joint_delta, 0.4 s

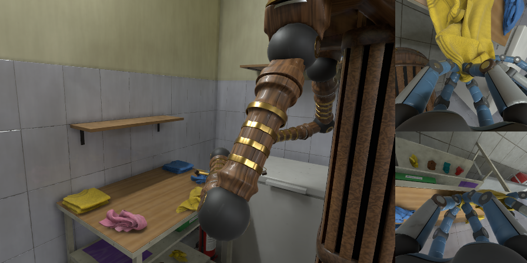R joints 93 55 -138 131 27 -53 -7, 437 -154 110, 36 39 -85, 30 81 50, 2, tips 0 -9 179, 15 0 179, 0 12 179, -15 0 179. L joints 87 40 -139 128 -153 56 36, 415 -12 119, 27 -56 -78, 83 -27 48, 4, tips 0 12 176, 14 -1 177, 0 -12 180, -14 -2 178. Torso joints 528. Base. Camera -88 898 592, 57 -80 -17, -81 -59 3

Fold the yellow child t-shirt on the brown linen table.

R502502498504499498501498t500526482i464500474m500466474r535499475 L502503499504501502501496t500481486i468501476m500537472r532501476 B500500500
